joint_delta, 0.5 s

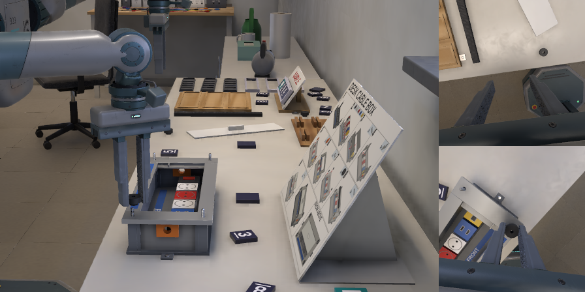R joints 103 82 -102 101 -89 90 78, 493 -585 107, 1 -1 -100, -86 -51 0, 25. L joints 121 65 -113 130 -77 87 62, 444 335 179, 0 0 -100, 0 -100 0, 70. Torso joints 598. Base. Camera 669 -1714 533, -2 96 -28, 100 2 0

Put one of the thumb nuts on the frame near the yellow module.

R487503496500500486503475 B500500500
